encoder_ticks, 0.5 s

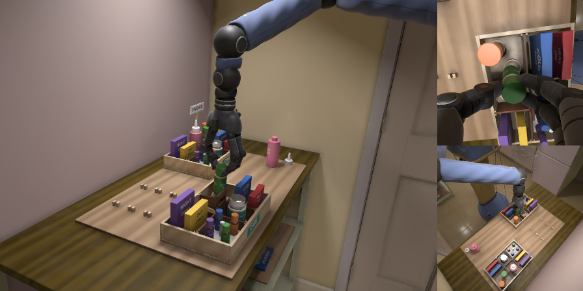R joints 103 36 -120 109 -66 2 -8, 719 -190 162, 1 1 -100, -98 19 0, 23, tips 0 -20 175, 15 23 177, -15 27 178. Torso joints 854. Base. Camera 330 689 568, 39 -86 -34, -90 -43 5
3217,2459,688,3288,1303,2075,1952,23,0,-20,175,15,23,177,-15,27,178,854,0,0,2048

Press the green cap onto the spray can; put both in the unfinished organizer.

3208,2463,690,3269,1305,2105,1932,8,0,13,158,15,-4,166,-15,-3,166,854,0,0,2048
